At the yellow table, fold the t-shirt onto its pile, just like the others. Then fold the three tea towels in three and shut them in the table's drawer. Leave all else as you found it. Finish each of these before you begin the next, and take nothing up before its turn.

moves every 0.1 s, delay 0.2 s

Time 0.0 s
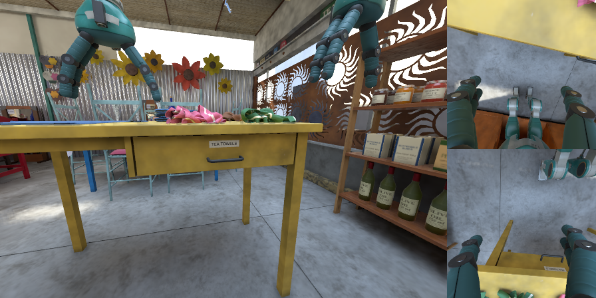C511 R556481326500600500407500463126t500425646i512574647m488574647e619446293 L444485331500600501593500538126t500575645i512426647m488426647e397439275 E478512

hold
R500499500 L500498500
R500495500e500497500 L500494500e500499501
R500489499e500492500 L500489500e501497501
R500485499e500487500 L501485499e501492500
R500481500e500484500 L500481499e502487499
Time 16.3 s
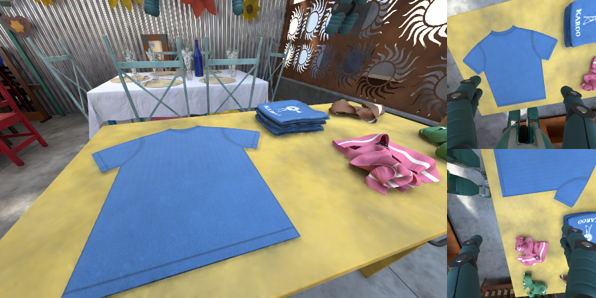C535 R546494305500600500483500599126t500425646i512574647m488574647e610440266 L486485340501600500600499500126t500575645i512426647m488426647e435442287 E500535

hold
R494501498t500506500i500494500m500494500 L496500500500501500500t500494500i500506500m500506500
R488502496t500512500i500488500m500488500 L491501499500502500500t500488500i500512500m500512500
R480503493500499500500t500511500i500489500m500489500 L486502498500503500500t500489500i500511500m500511500
R473504491t500509499i500490499m500490499 L481502498500504500500t500491500i500511500m500511500
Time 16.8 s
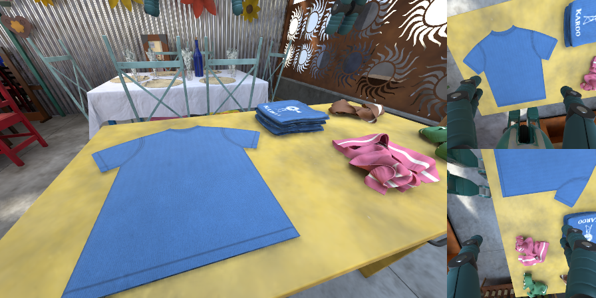C535 R544494304500600500483500599118t500431646i512567647m488567647e609440267 L485485339501600501600499499119t500569646i512433647m488433647e433442287 E500535

R466506489t500507500i500489500m500489500 L476504497500506500500t500493500i500511500m500511500
R461508487500499500500t500506500i500489500m500489500 L472507496500507500500t500494500i500511500m500511500
R459510486t500506500i500488500m500488500e471499518 L470509496500507500500t500494500i500511500m500511500
R459512485500499500500t500507500i500489500m500489500e469499517 L470510497499507500500t500494500i500511500m500511500
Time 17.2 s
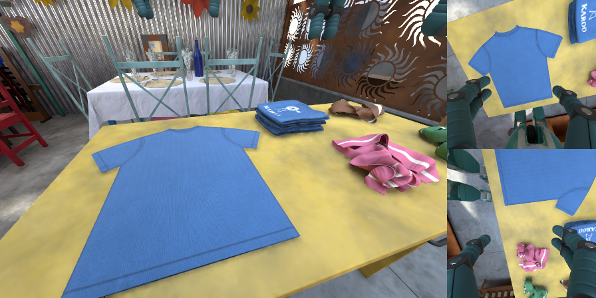C535 R532496300500600500482500598096t500441646i512555647m488555647e600440274 L476486338500600501600500492097t500559646i512445647m488445647e423444286 E500535

R459513486t500507500i500489500m500489500e468502517 L471512497499507500500t500493500i500511500m500511500
R460515486499499501500t500508500i500488500m500488500e466504517 L471515496500507500500t500492500i500511500m500511500
R460515486499498501500t500509500i500488500m500488500 L470516496500508500500t500491500i500512500m500512500
R460516486t500509500i500488500m500488500 L470517497500508500500t500491500i500512500m500512500
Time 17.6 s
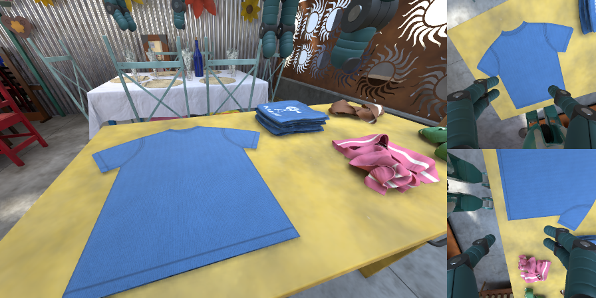C535 R514502294500600500480500598075t500449646i512541647m488541647e586441282 L463491337500600500598500482076t500551646i512458647m488458647e411447283 E500535

R461517486500499500500t500509500i500495500m500495500 L471519497500508500500t500491500i500505500m500505500
R462519486500499500500t500510500i500495500m500495500 L472521497500508500500t500491500i500506500m500506500
R462520486t500512500 L472523497500508500500t500489500
R463521486500499501500t500502499i500497499m500497499 L472524497500508500500t500499499i500502499m500502499
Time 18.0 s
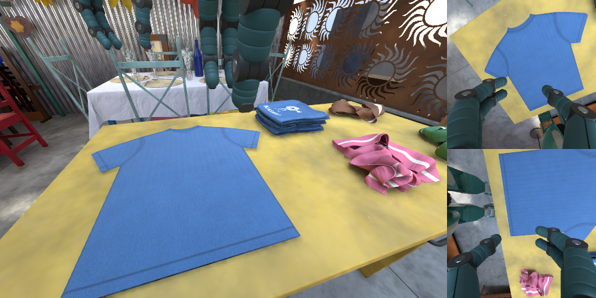C535 R497509288500600500478500598053t500460646i512530647m488530647e569444287 L451499335500600500595500470054t500540646i512469647m488469647e401451279 E500535

R464523486500498500500t500510498i500490498m500490498 L473526497499509500500t500493498i500507498m500507498
R465524485t500503500i500498500m500498500 L473527497499509500500t500495500i500501500m500501500
R466524485500499501500t500511498i500494499m500494499 L474528497500509500500
R466526486500499501500t500501501i500504501m500504501 L474529498500509500500t500498500i500501500m500501500
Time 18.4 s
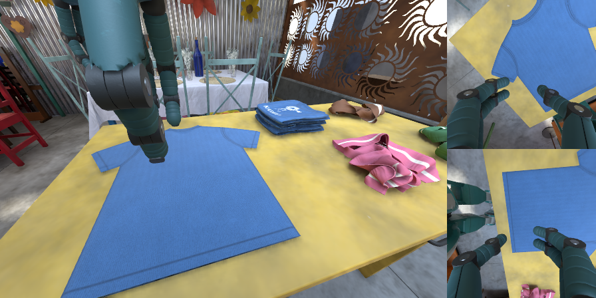C535 R479520282501600500476500597034t500471645i512523646m488523646e552449289 L437511334501600500590499456039t500531645i512475646m488475646e392456274 E500535

R467528486 L475533498500509500500t500498500i500499500m500499500
R469529487t500497501 L476535498500509500500
R472531488 L477538498500509500500
R476531489 L480540498501508500500
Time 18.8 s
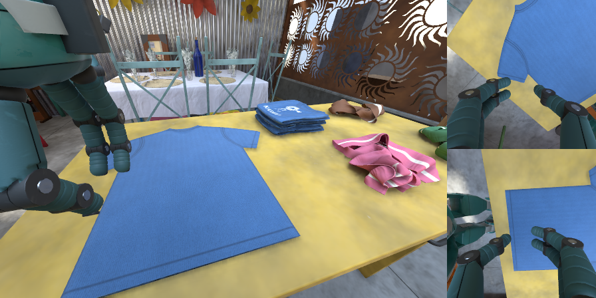C535 R465532276500600500475500597036t500473646i512526647m488526647e537457287 L426525333500600499583499444038t500528645i512474646m488474646e386463270 E500535

R478531490 L482541498501507500500
R480531491 L484540499500507500500
R484528492 L487536499500506500500
R488522494 L490529499500505500500
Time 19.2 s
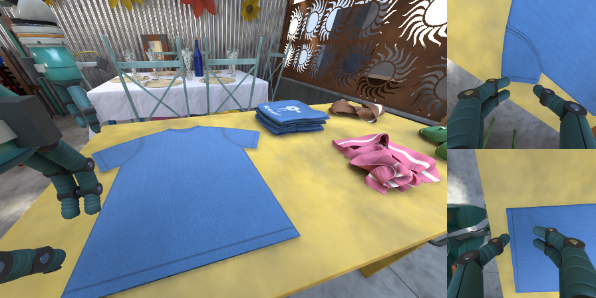C535 R456544272500600500475500597037t500472646i512527647m488527647e525466284 L419541332500600500577500436038t500528645i512473646m488473646e384470268 E500535

R491516496 L493520500500504500500
R494511497 L495515500500503500500
R497506499 L498508500
hold
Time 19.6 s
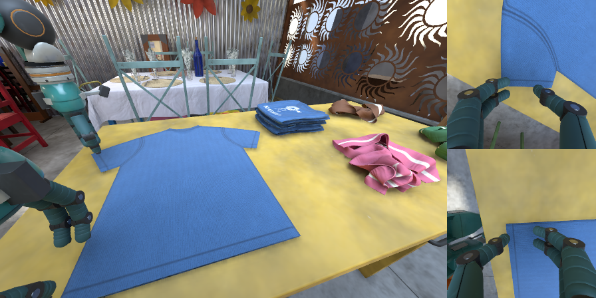C535 R451553269500600500475500597037t500472646i512527647m488527647e521471281 L415552332500600499572499430038t500528645i512473646m488473646e384475267 E500535

L500500500
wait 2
R501501500 L501501500
R501503501 L501503500
R502506502 L501506501
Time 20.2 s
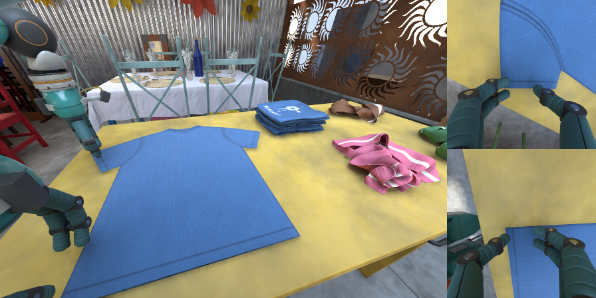C535 R451554269500600500475500597037t500472646i512527647m488527647e520472281 L414554332500600500571499430038t500528645i512473646m488473646e384475267 E500535

R502507502 L501507501
R502508502 L502507501e503500502
R503507502 L502507501
R503506501 L502506501
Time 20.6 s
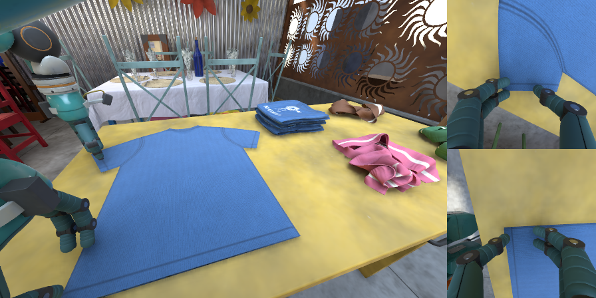C535 R451557270500600500475500597037t500472646i512527647m488527647e521473281 L415557332500600499571499430038t500528645i512473646m488473646e385477268 E500535

R502505501 L501505500
L500502500
hold
hold
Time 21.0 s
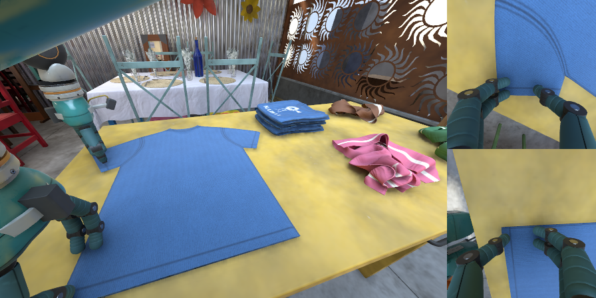C535 R452559270500600500475500597037t500472646i512527647m488527647e522474281 L415559333500600500571499430038t500528645i512473646m488473646e386477269 E500535

hold
R500502500 L500503500
R500503500 L500504500
R500503500 Li500499501m500499501
L500504499500500500500
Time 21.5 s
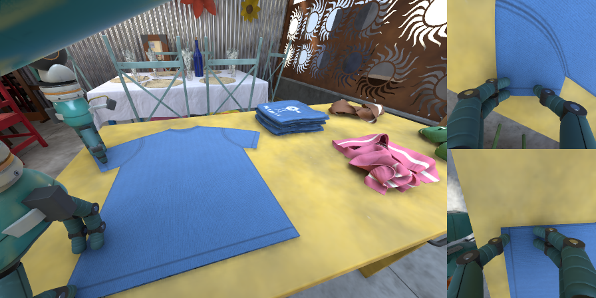C535 R452560270500600500475500597037t500472646i512527647m488527647e521475281 L415559333500600500571500430037t500528645i512474646m488474646e386478269 E500535

hold
Li500498501m500498501
hold
R499501500 L500505500
R499502501 L500507500t500501500
R500502501
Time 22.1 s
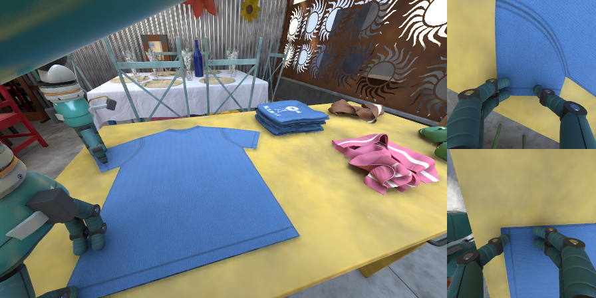C535 R452560270500600500475500597037t500472646i512527647m488527647e521475281 L415559333500600501571500430037t500528645i512474647m488474646e385477269 E500535

Lm500497501
Li500497501
hold
Rt500504500i500496500m500496500 Lt500496500i500503501m500502501
R500502501t500505500i500495500m500495500 L500505499i500504500m500504500
Rt500505500i500495500 L500504499t500495500i500505500
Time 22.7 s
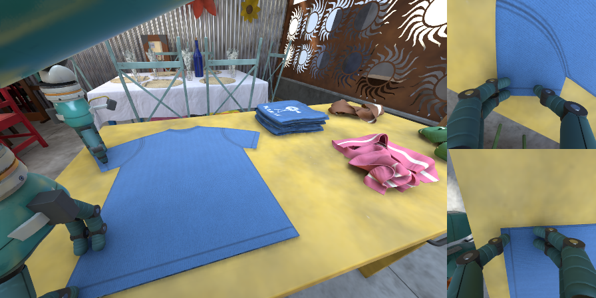C534 R452560270500600500475500597036t500473645i512526647m488526647e521476281 L415559333500600501572501430037t500528645i512474646m488474646e385478269 E500535

R500503500t500505500i500495500m500495500 Lt500495500i500505500m500505500
Rt500505500i500495500m500495500 L500503499i500505500
Rt500505500i500495500 Lt500495500i500504500m500504500
R500502500t500505500i500494500m500496500 Lt500495500i500504500m500504500
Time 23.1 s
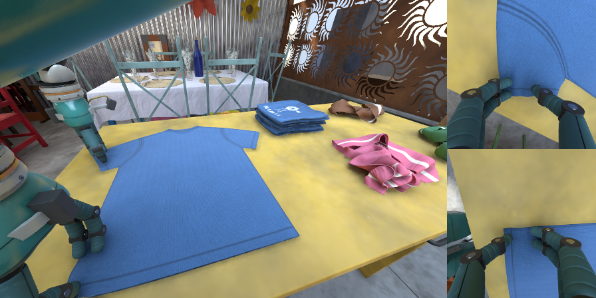C535 R452560271500600501475499597025t500479645i512520647m488522646e521476281 L415559333500600501571500430027t500522645i512479646m488479646e385477269 E500535

Rt500505500i500494500m500496500 Lt500495500i500504500
Rt500505500i500494499m500496500 Lt500495500i500504500m500503500
Rt500505500i500494499m500496500 Lt500495500i500504501m500503501
Rt500505500i500494500m500496500 Lt500495500i500504501m500503501
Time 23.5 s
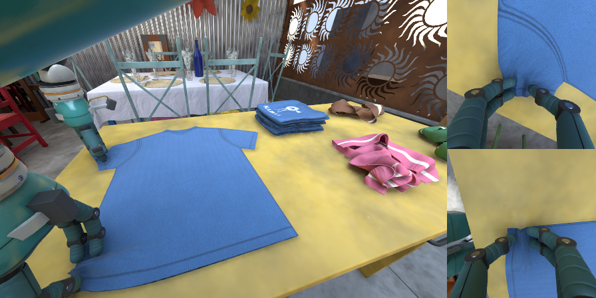C535 R452560271500600501475499597015t500484645i512515647m488518646e521475281 L415559333500600500571500430019t500518645i512483646m488482646e385477269 E500535

Rt500504500m500496500 Lt500495500i500505500m500504500
Rt500504500i500495500m500496500 Lt500495500i500506500m500505500
Rt500505500i500494499m500496500 Lt500494500i500505500m500505500
Rt500505500m500495500 Lt500494500i500505500
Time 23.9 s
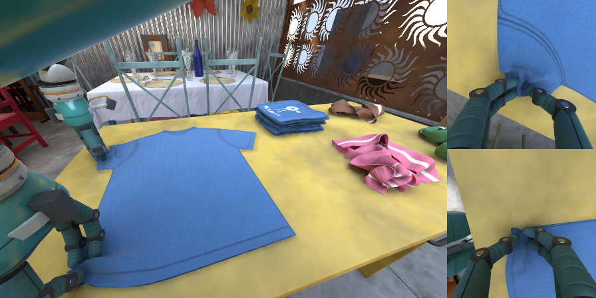C535 R452560271500600501475499597006t500489645i512510647m488515646e521475281 L415559333500600500571500430010t500514646i512488647m488486646e385477269 E500535

Rt500505500i500494500m500495500 Lt500499499i500506500m500505500
Rt500501500m500495500 Lt500500499i500506500m500505500
Ri500495499m500494500 Li500506499m500505500
Ri500498498m500493499 Li500505500m500505500
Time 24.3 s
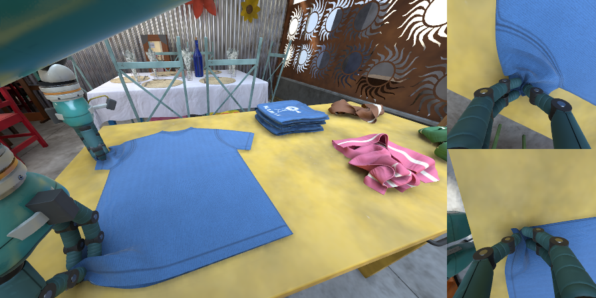C535 R452560271500600501475499597001t500492647i512508648m488512647e521475281 L415559333500600500571500430002t500512646i512495647m488492647e385477269 E500535

Rm500493499 Li500504500m500505500
Rt500507497i500493497m500495498 Lt500499500m500505500
Rt500516492i500485494m500489494 Lt500494498i500504498m500503498
Rt500524486i500479490m500482491 Lt500484493i500512494m500510495
